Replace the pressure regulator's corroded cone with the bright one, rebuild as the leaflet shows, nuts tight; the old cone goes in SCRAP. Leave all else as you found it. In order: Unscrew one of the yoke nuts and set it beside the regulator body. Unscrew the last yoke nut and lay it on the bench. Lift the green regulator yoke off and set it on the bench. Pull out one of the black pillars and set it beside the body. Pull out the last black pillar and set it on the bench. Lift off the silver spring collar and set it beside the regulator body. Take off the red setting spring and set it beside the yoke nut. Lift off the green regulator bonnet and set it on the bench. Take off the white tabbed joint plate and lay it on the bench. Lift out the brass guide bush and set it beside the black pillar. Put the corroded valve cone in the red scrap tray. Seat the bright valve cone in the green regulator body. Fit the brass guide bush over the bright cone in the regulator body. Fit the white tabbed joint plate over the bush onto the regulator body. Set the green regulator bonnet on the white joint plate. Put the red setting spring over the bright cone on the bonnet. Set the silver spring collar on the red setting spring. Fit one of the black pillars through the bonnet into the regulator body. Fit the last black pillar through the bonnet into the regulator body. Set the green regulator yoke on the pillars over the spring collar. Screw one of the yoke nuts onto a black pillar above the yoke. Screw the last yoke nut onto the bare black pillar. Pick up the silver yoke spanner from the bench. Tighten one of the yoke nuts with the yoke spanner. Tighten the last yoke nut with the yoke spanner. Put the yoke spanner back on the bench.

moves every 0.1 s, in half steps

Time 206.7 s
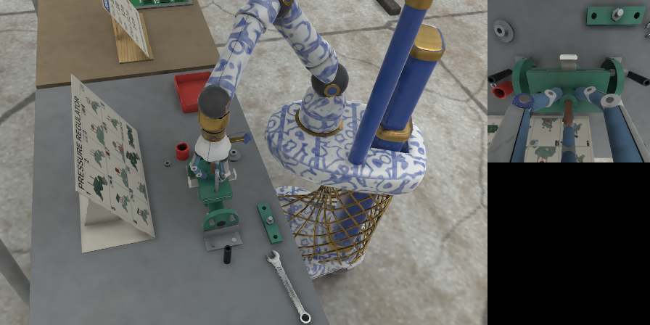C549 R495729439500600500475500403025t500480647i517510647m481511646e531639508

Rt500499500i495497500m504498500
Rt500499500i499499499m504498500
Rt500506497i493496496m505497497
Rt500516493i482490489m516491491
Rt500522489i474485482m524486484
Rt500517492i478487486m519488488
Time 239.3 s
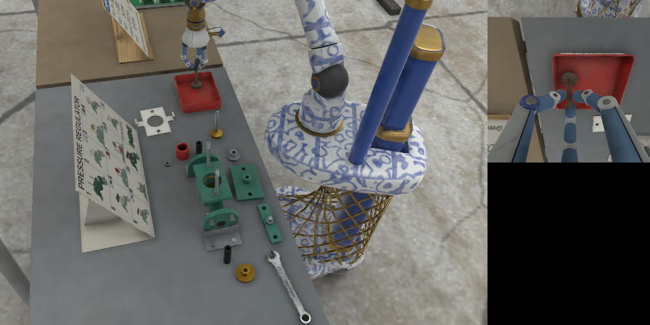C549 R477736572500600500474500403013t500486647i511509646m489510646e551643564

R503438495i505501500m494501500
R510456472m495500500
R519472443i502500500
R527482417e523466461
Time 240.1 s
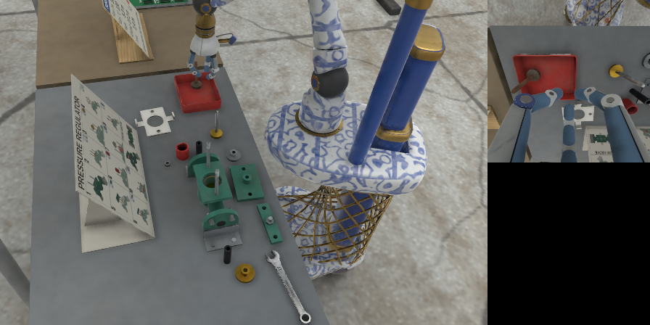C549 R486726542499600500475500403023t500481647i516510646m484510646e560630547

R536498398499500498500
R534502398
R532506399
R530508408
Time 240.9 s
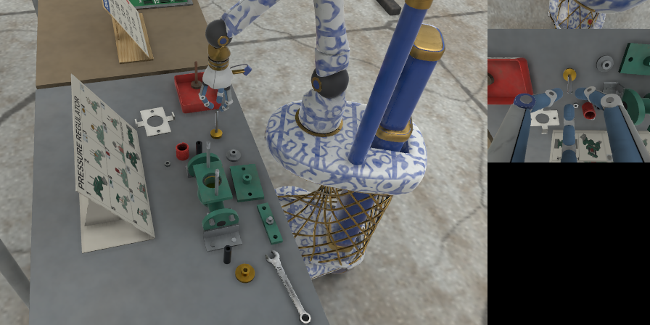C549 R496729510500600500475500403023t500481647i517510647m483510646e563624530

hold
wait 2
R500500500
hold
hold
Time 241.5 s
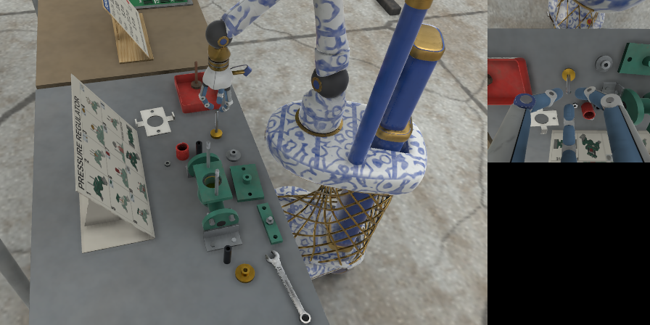C549 R496729509500600500475500403023t500481647i517510647m483510646e563624530

R500510500
R497524499
R499548498
R500564500
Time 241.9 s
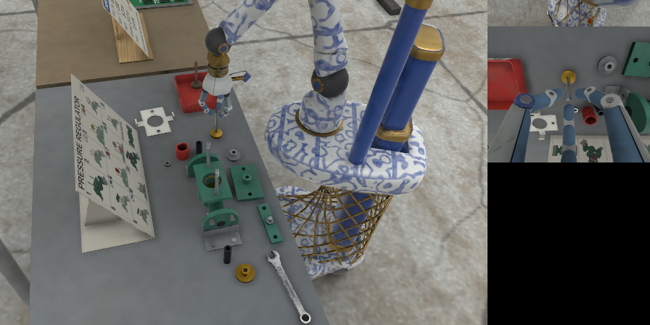C549 R496737509501600500475500403023t500481647i517510647m483510646e559626533

R500566500e453524530
R500558500
R500542500
R502526499
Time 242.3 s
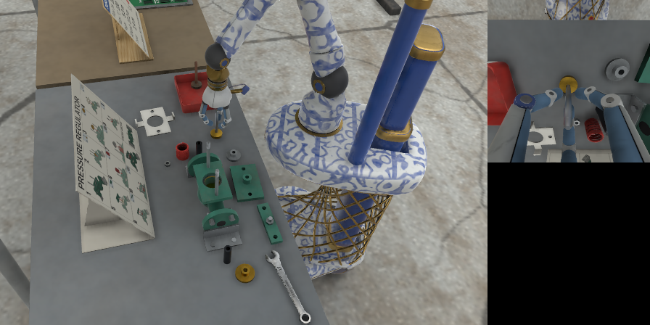C549 R496748509501600500475500403023t500481647i517510647m483510646e550631538

hold
R500502500
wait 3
Rt500506500i495497500m504497500
hold
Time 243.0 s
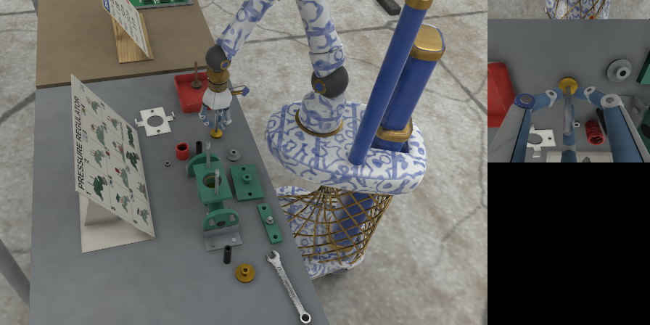C549 R496749509500600500475500403022t500482647i516510647m484510647e549631538

Rt500506499i495497499m504497500
Rt500506499i495496499m504497500
Rt500505500i495497500m504497500
Rt500499500m505498500
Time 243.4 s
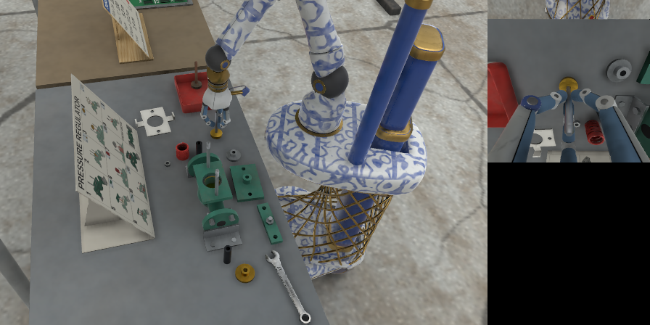C549 R496749509500600500475500403008t500489647i510506647m489506647e549631538

Rt500498500m501500500
Rt500504498i496498497m505498497
Rt500509496i492495494m509495494
hold
R500494500t500507497i492495495
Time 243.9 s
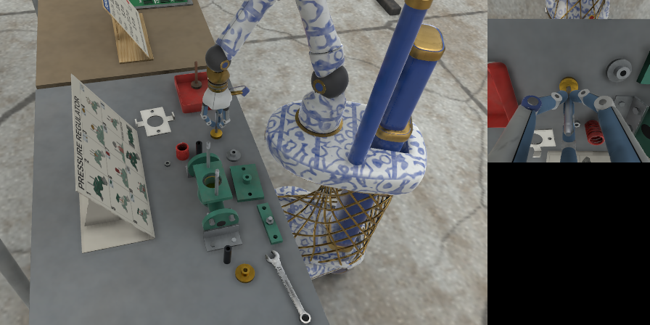C549 R496749509501600500475500403006t500490646i509505646m490506646e549631538

R500482500
R500462500
R499440498i492496495
R500420494
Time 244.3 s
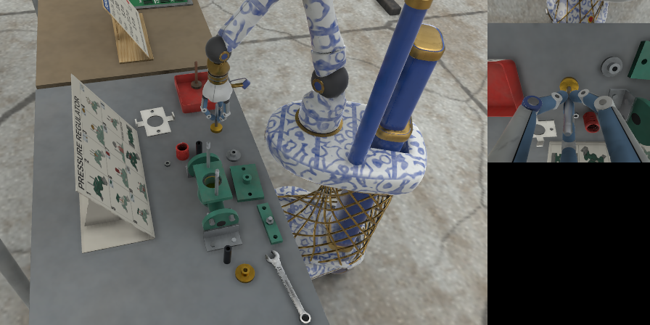C549 R496739509500600500475500403006t500490646i509505646m490506646e555628536

R500404487
R499398479
R500398468
R499402458
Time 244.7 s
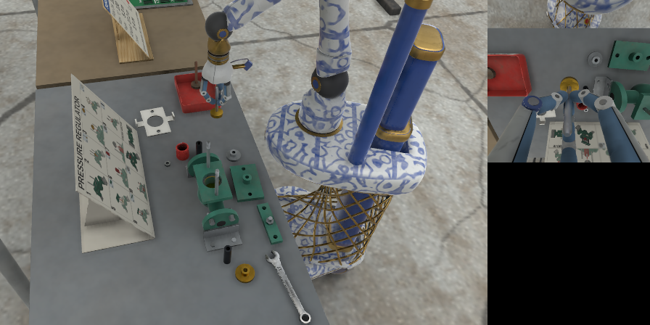C549 R496717504500600500475500403006t500490646i509505646m490506646e568623524

R499408448
R499414439
R498420429
R499428420
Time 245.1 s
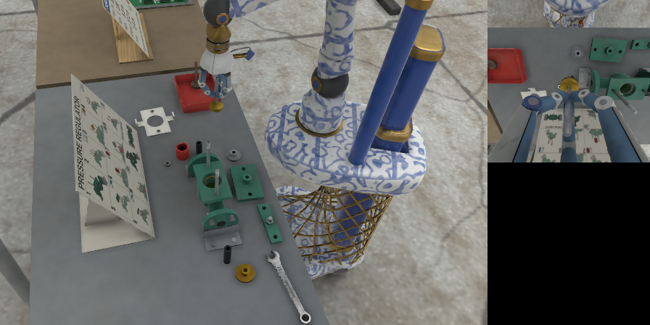C549 R496699489500600500475500403006t500490646i509505646m490506646e573622514

R499438414i492496496
R498448406
R496458400
R498470398
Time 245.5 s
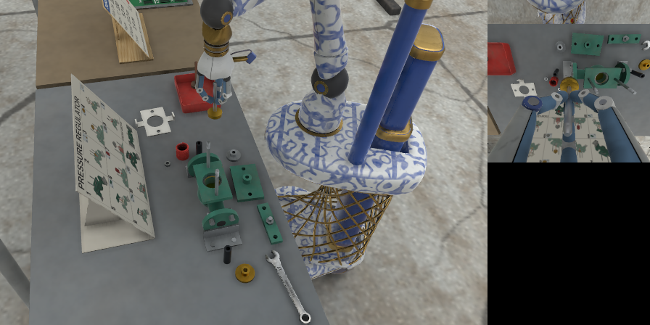C549 R495689469501600500475500403006t500490646i509506646m490506646e560624521

R500482392498500501500
R500496392
R500510392
R501528407
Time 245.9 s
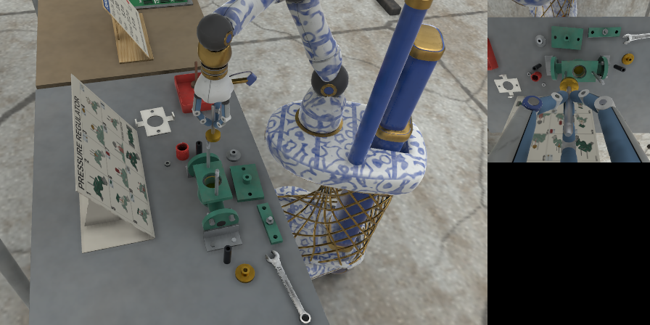C549 R495690447501600501474501403006t500490646i509506646m490506646e544630514

R501546432e456524468
R502564461e468518487
R501580485i492497496m509496495e479512501
R501586497e485512505
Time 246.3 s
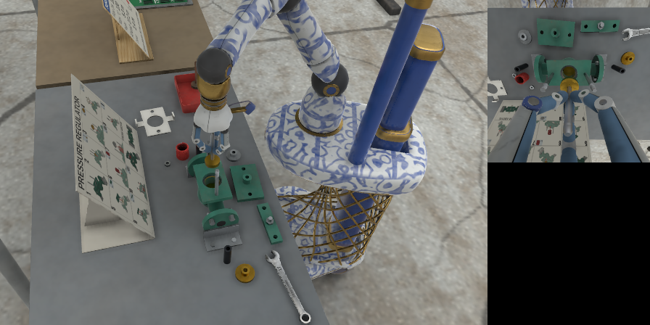C549 R495706439501600501474501403006t500490646i509506646m490507646e536635509

R501582502e485512505
R501568502498500501500e484510503
R500544500
R502522499
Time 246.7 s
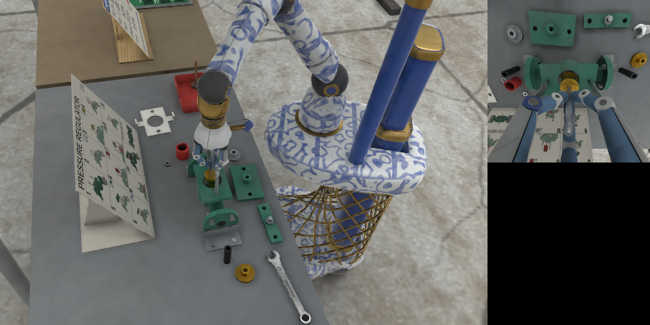C549 R495718439500600500474500403006t500490646i509506646m490507646e532637510

R503508501
hold
hold
hold
